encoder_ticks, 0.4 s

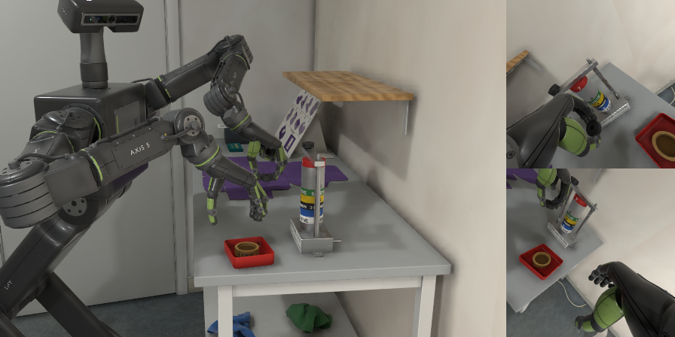R joints 72 76 -58 128 82 -68 21, 410 -248 171, 1 1 -100, 86 52 1, 71, tips 15 4 124, 21 90 126, 4 90 125, -12 90 122, -27 90 109. L joints 119 19 -109 118 73 -83 113, 441 37 177, 5 1 -100, -97 -22 -5, 24, tips 15 -26 124, 24 -65 125, 6 -65 125, -10 -42 56, -22 -42 50. Torso joints 376. Base. Camera 598 -1274 558, -14 95 -27, 99 15 0
2864,2914,1387,3502,2984,1269,2285,71,15,4,124,21,90,126,4,90,125,-12,90,122,-27,90,109,3406,2269,808,3395,2873,1102,3330,24,15,-26,124,24,-65,125,6,-65,125,-10,-42,56,-22,-42,50,376,0,0,2048

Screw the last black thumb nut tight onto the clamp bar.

2864,2914,1386,3501,2984,1270,2284,71,15,4,124,21,90,126,4,90,125,-12,91,122,-28,92,109,3482,2275,880,3282,2993,1082,3166,9,17,-43,120,22,-55,123,6,-58,123,-10,-42,56,-21,-41,51,376,0,0,2048
